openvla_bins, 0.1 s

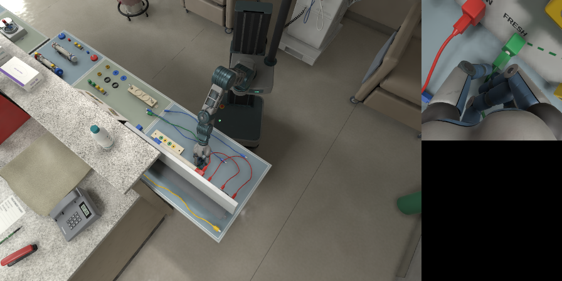R -63 148 1481, -12 83 55, -76 -43 48, 4, tips 0 -12 158, -17 0 125, 0 11 158, 23 0 95. Base. Camera 2247, -3 -41 -91

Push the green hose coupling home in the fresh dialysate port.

125 132 126 128 128 128 0 128 128 128 128 128 128 128 128 128 128 128 128 128 128 128
